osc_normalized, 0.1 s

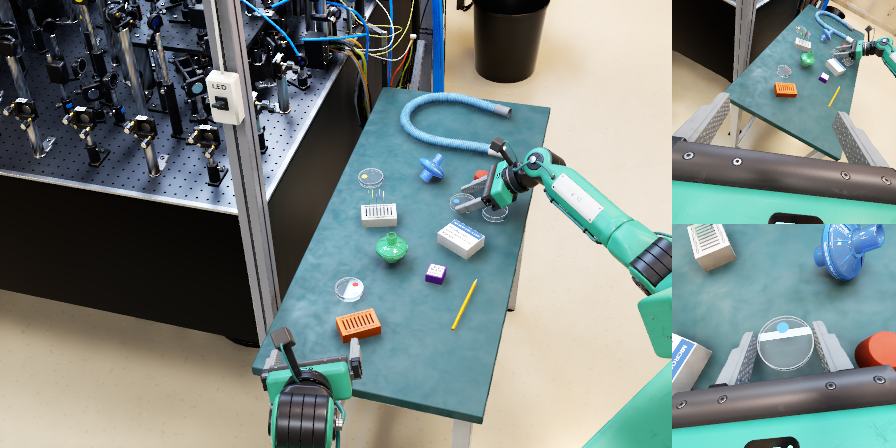R 858 -474 17, 69 41 -60, 52 -85 1, 59. L 558 213 316, 65 -62 -44, -64 -76 13, 110. Base. Camera -122 713 1332, 57 -47 -67, -67 -74 -5

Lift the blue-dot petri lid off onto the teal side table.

[-0.002, 0.002, -0.004, 0.000, 0.000, 0.000, -0.01, 0.000, 0.000, 0.000, 0.000, 0.000, 0.000, -1.00, 0.000, 0.000, 0.000]
